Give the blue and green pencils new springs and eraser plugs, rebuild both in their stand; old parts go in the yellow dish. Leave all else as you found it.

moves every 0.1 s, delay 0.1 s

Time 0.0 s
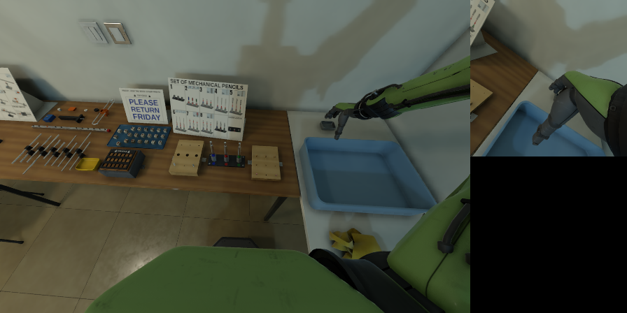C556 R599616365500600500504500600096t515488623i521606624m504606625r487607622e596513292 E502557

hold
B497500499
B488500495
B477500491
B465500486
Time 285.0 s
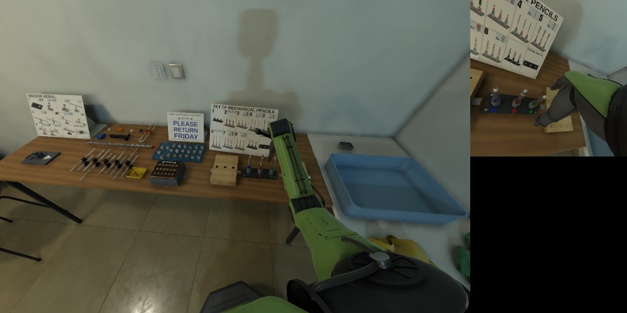C545 R546633384494599487550514586055t520504627i517606624m506542571r490538563e554613304 E483545

Rt498494498r500501502
R501500499500501500500t499507501i499496501
R508500496500505500500t499515501i499489502
R516500493500508499500t500516498i500489501
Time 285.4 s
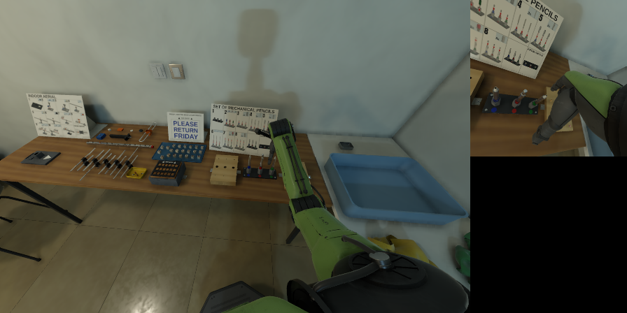C545 R546633384494599487550514585070t515489623i515605624m506544574r490540566e554613304 E483545

R525501489498504496500t500512494i500487496
R530503487495497491500t500511488i500489492
R526507489493485488500t501510485i501486483
R517510493493475486500t501511488i501489486
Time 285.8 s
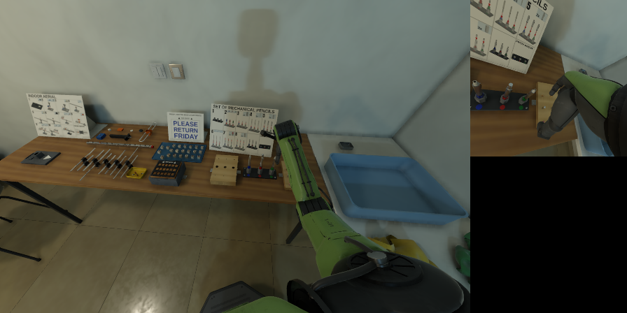C545 R555634379500599484555513583042t515508619i515587622m506544574r490540566e560613301 E483545

R510511495495470485500t501513493i501490491
R506511496497469485500t501510497i501490497
R504511497498469485500t501512499i501489499
R503512497500469485500t501507500i502488500
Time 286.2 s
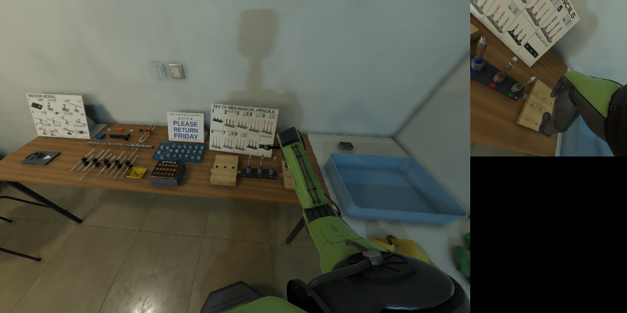C545 R562638377527595483521512597021t516523607i516573608m506544574r490540566e564616296 E483545

R503512497502470484500i501495500
R503513497504470484500t500502500i500495500
R503513497506471483500t500496499i500498499
R503514496508472483500t500498498i501495498m500500498r500500498
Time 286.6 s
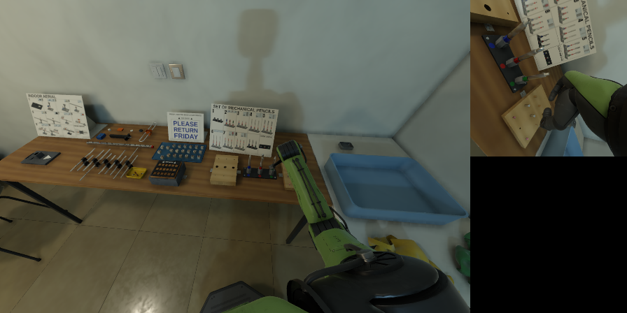C545 R564643377553585503479510597008t517530607i518564608m506544574r490540566e568620287 E483545

R503514495510472484500t500502500i500499500m500499500r500501500
R504515495512473484500m500500501r500500501
R505515495514473485500m500500501r500500501
R505517495515473487500t500500499i500499499
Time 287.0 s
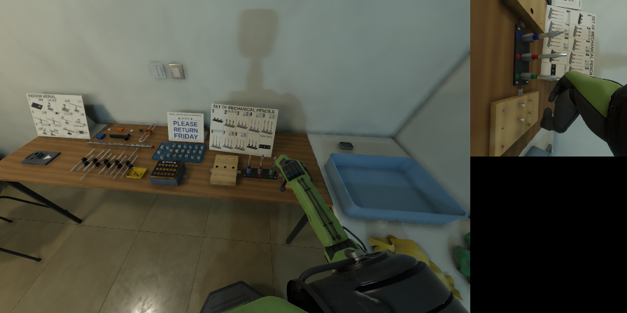C545 R567648376563567538444507582006t517530606i518561607m506543574r490541566e577623272 E483545

R506518495516473489500t501502498i501496498m500500497r500500497
R507519495518473490500t500501500i500501500m499500500r500500499
R508524496519474491500i500501501m500500501r500500501
R510528494520478493500r500500502
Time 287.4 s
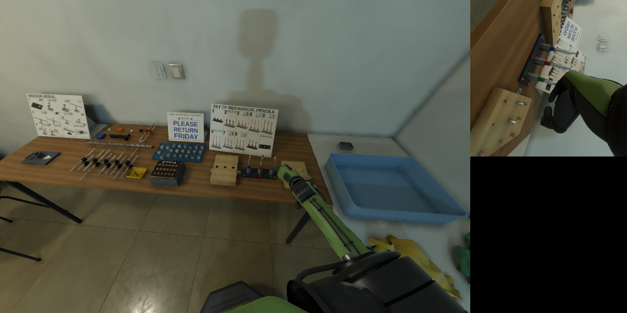C545 R569654376551544574417503555004t518532605i519559606m506543573r490540565e587620259 E483545

R509529494515487496500r500500501
R507527495508495498500
R503521498
R500515500501501500500
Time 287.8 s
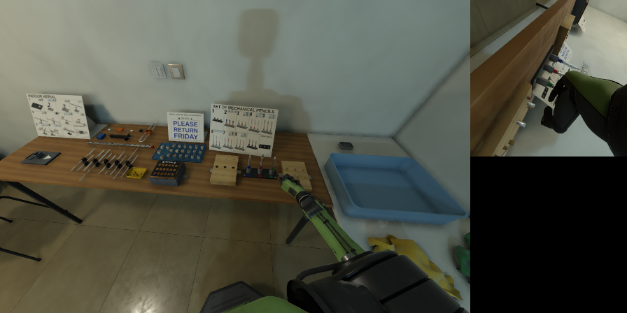C545 R572666374536523590407500537005t517532606i518561608m506543574r490540566e585622256 E483545

R499508500
hold
hold
hold
hold
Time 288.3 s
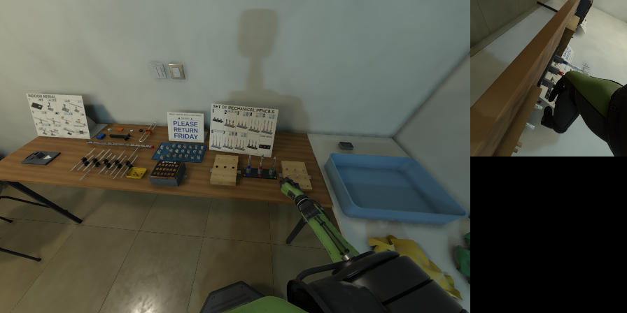C545 R573670374537522590408500538005t517532606i518561608m506543574r490540566e583623257 E483545

R500505500500501500500
R500511500
R499512500500501500500
R499510500500501500500
hold
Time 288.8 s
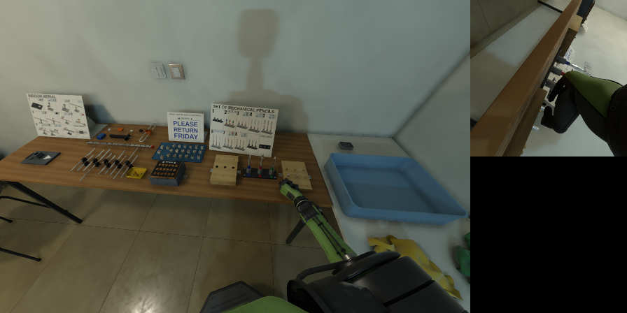C545 R573673374538522590408500539005t517532606i518561608m506543574r490540566e580625258 E483545

hold
R500500500
Rt500505500i500495500
hold
Ri500495500
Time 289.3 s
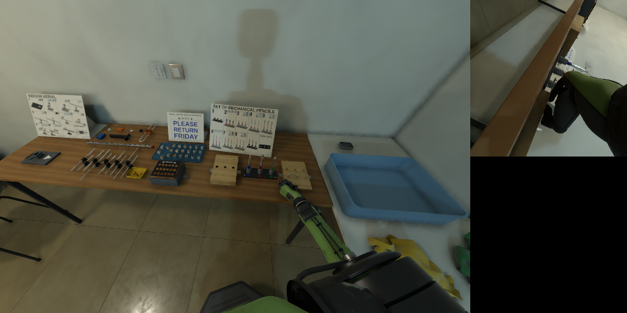C545 R572675374539522590408500540004t517533606i518561608m506543574r490540566e579625258 E483545

Ri501495500
Rt500499500i501495500
Rt500496500i501495500
Rt500499499i500499499m500500499r500500499
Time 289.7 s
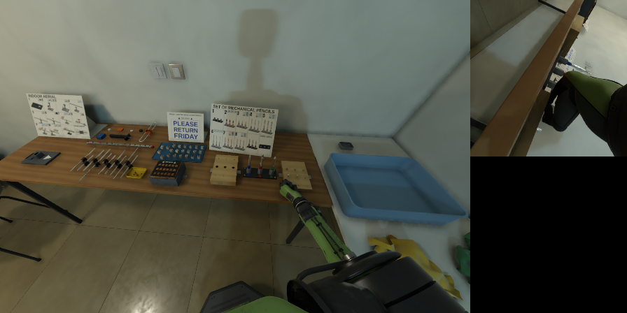C545 R572675374539522589408500540000t517537607i519554608m506543574r490540566e579625258 E483545

Rt500504498i500497498m500500497r500500497
Rt500504498
Ri500498499m500500497r500500497
Rm500500497r500500497
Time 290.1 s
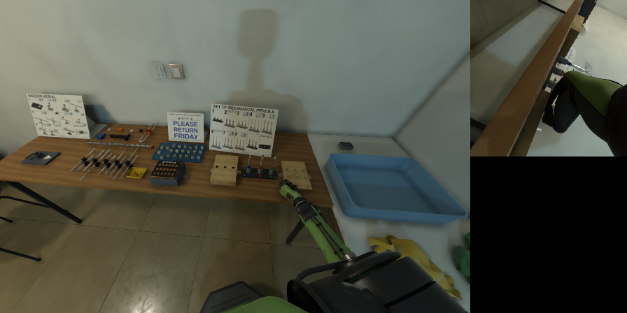C545 R572675374539522589408500540000t517536606i519552608m507543572r490540564e579625258 E483545

Rm500500497
Rm500500497r500501498
Rm500500497r500501498
Rt501503499i501497498
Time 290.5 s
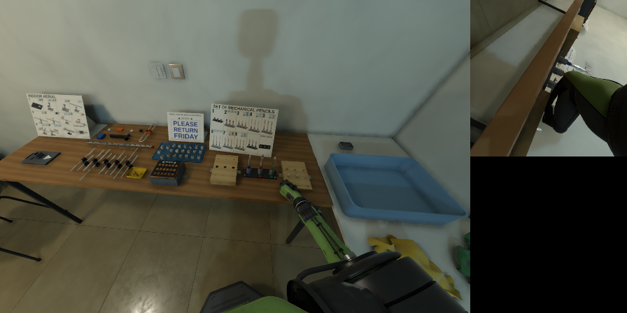C545 R572675374539522589408500540000t517536606i519553608m507544569r490540561e579625258 E483545

R500499500r500501498
R500498500
R500497500
R500496500i500498499r500500501
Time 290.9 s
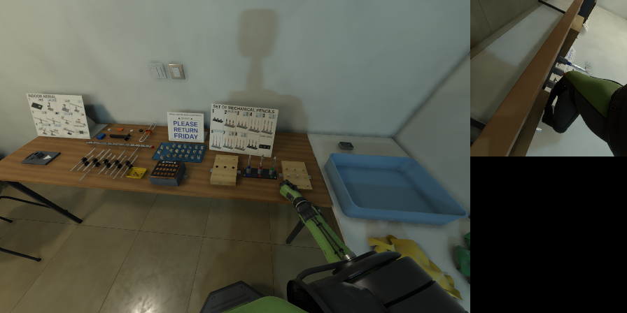C545 R573674374539522589408500540000t518536606i520552608m507544567r490542559e580625258 E483545

R500495500
R500493500500499500500m500500501
R500491500t500502499
R500491500500499500500
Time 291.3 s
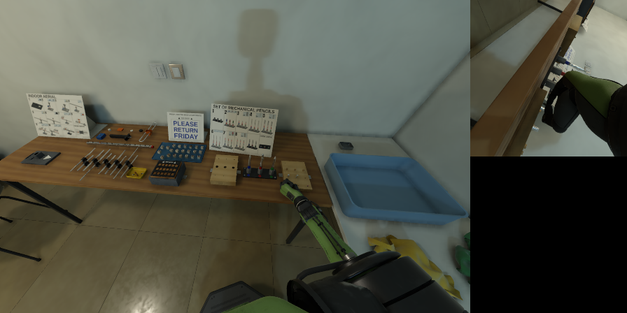C545 R573672374538522590408500539000t518536606i519553608m507544567r490542560e581624258 E483545

R500493500
hold
hold
hold
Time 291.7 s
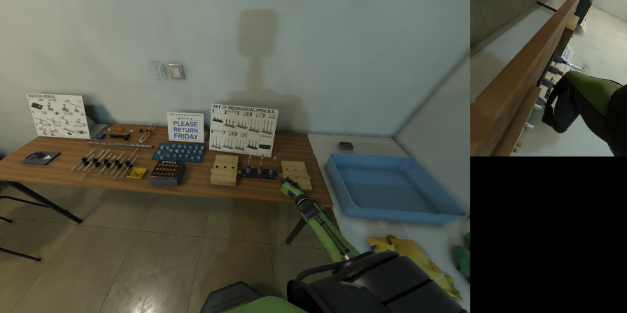C545 R573669374537523590408500538000t518536606i519553608m507544568r490542560e583623257 E483545

R498492500500499500500
R496484502
R489476505
R480472509
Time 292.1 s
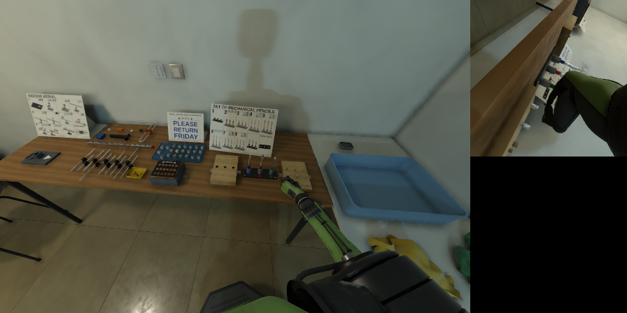C545 R572666374536523590407500537000t518536606i519553608m507544568r490542560e585622257 E483545

R471468513502500499500
R466466516504500498500
R464466516505500497500t500503499i501497498
R464467516506500497500m500500499
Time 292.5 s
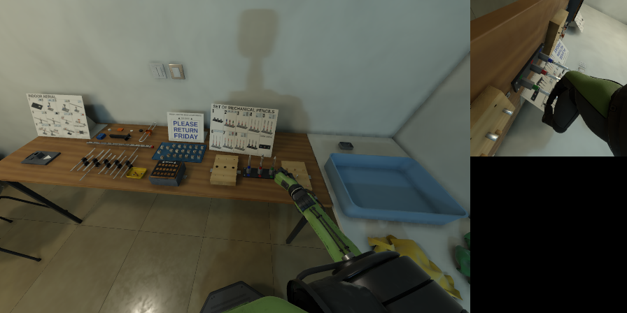C545 R561653379537520591407500538000t518536606i519553608m507544568r490542560e582623258 E483545

R462470516507500497500
R460475517507500497500r500500499
R457484519506500498500
R455493520505500498500
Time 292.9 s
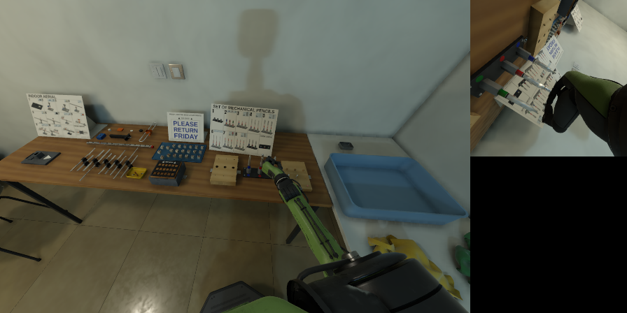C545 R545640386538509592407501538000t518536606i520553608m507544567r490542560e570629264 E483545

R457499519504500498500
R462500517
R468500513
R474500510
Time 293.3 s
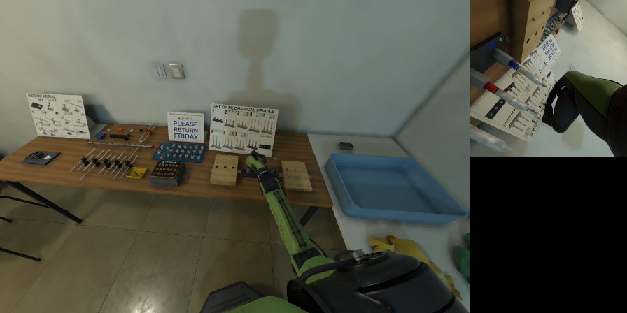C545 R527638395538503592408501538000t518536606i520553608m507544567r490542559e551632271 E483545

R482500506
R488500504
R494501502500500500500
R498501500
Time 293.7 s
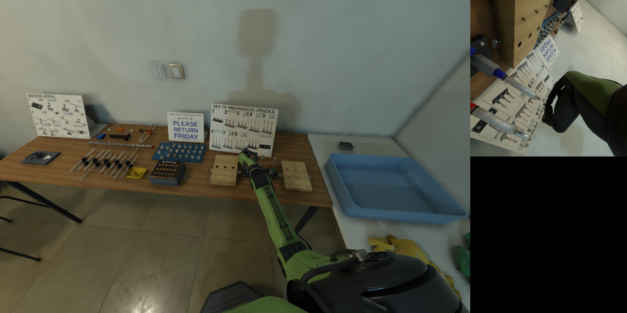C545 R519638399538503592408501538000t518536606i520553608m507544567r490542559e543632275 E483545

hold
hold
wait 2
R500501500499500500500i500496498m500501499
R499503499497500501500t500504498
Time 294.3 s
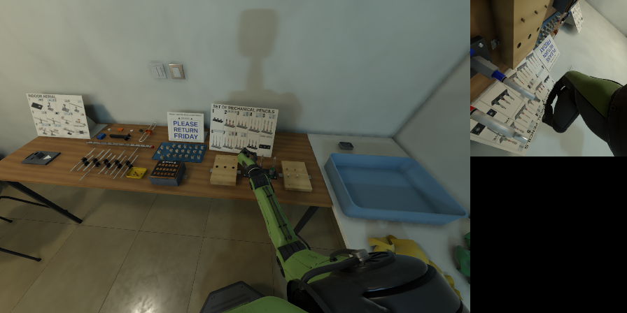C545 R519638399538503592407501538000t518536606i520553608m507544567r490542559e542632275 E483545

R499503499r500500499
R500503500m500500499
R500503500
R500502500
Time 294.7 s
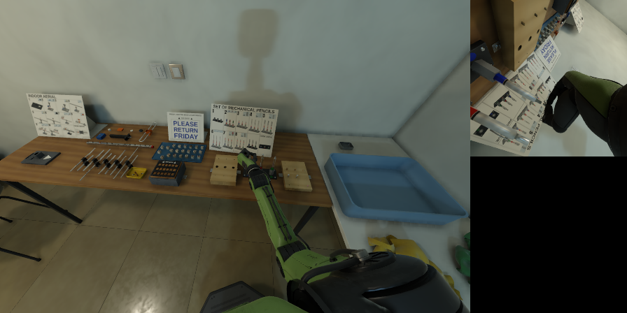C545 R518640398538506592408501538000t517536606i519552608m507544566r490542558e542632275 E483545

R500502500
R500502500
hold
R500501500
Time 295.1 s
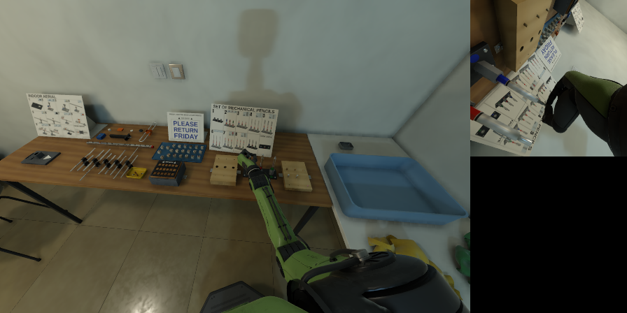C545 R518641398538506592408501538000t517536606i519552608m507544565r490542558e542632275 E483545

hold
hold
hold
hold
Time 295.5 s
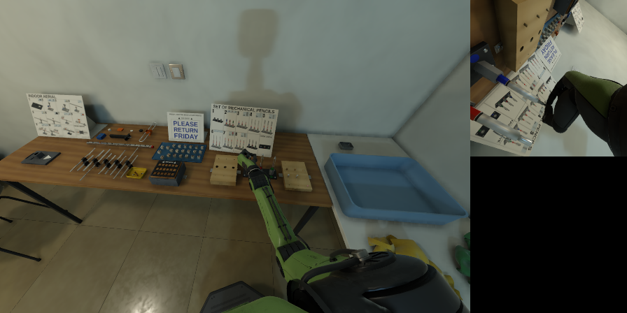C545 R518641399538506592408501538000t517536606i519552608m507544565r490542558e542632275 E483545

Rt501506497i501494496
Rt502514492i503487491m500500501r500500501
Rt504521486i505481485
Rt504524484i505479483m500500499r500501499
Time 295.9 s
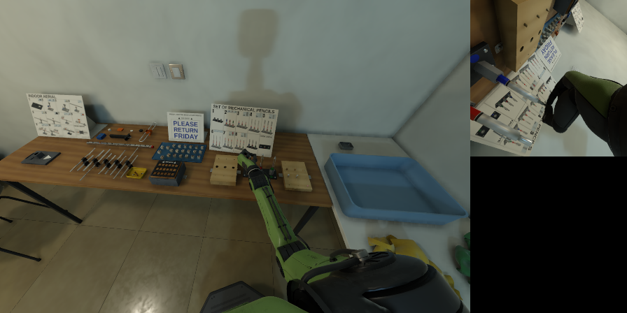C545 R518641399538506592408501538000t517536606i519552608m507544565r490542558e542632275 E483545

Ri505479482
Rt504525483m500501498r500501498
Rt504525482
Rm500501499r500500499
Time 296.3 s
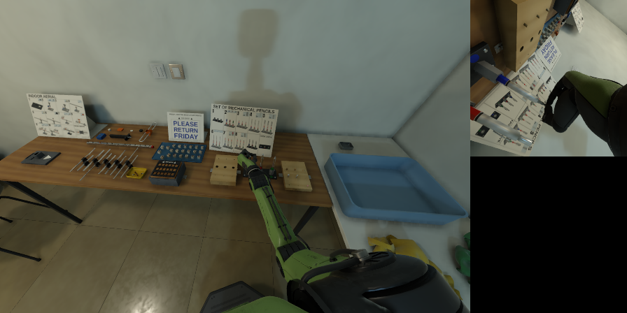C545 R518641399538506592408501538000t518537607i519552608m507544564r490543557e542632275 E483545

hold
hold
hold
hold
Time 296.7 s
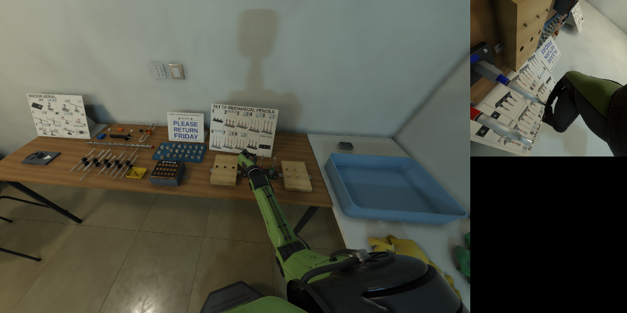C545 R518641399538506592408501538000t518537608i519552608m507545563r490543556e542632275 E483545

hold
hold
hold
hold
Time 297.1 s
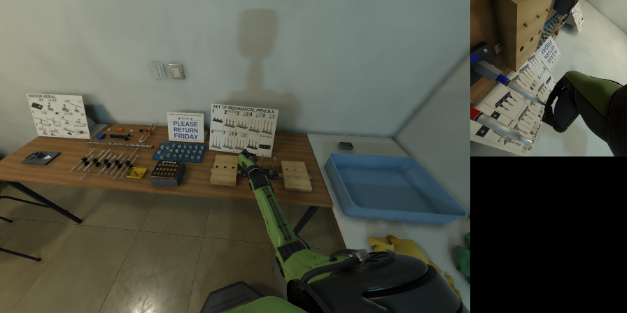C545 R518641399538506592408501538000t518537608i519552608m507545563r490543556e542632275 E483545

R500503500
R500504500
R500505500
R500506500
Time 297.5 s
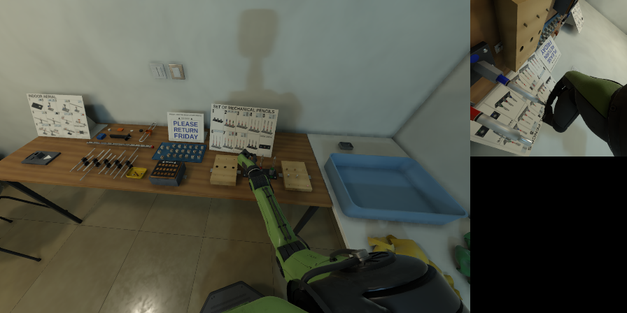C545 R518641399538505592408501538000t518537608i519552608m507545563r490543556e542632275 E483545

R501508500
R501509500
Rt504525480i505479483
hold
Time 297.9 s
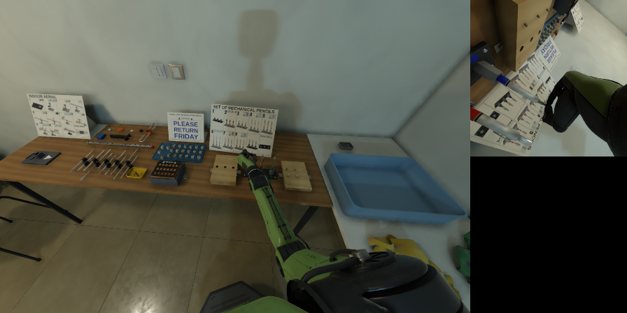C545 R518641399538505592408500538000t517537608i519552608m507545563r490543556e542632276 E483545

hold
hold
R501506501
R500504501
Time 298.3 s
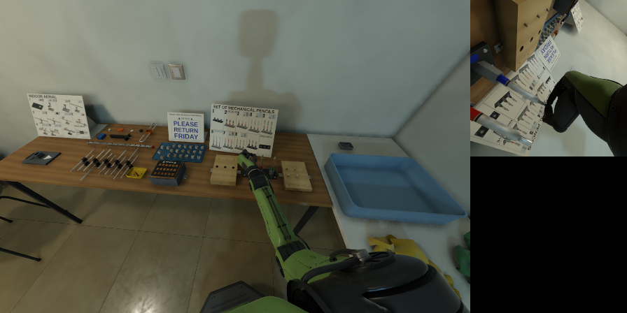C545 R518641399538505592408500538000t517537608i519552608m507545563r490543556e542632276 E483545

R500501501
R500498500
R500497500
R500496500
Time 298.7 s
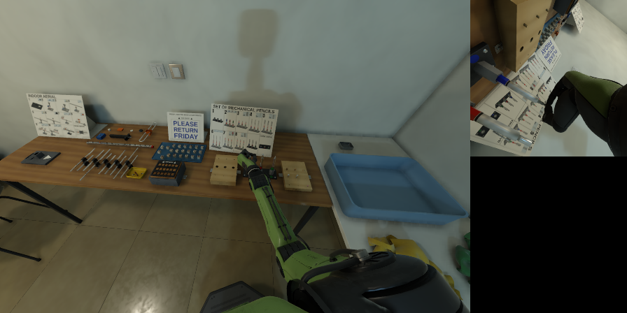C545 R518641398538506592408501538000t518537608i519552608m507545563r490543556e542632275 E483545

R500497499
R501499498
R501501498
R500503499
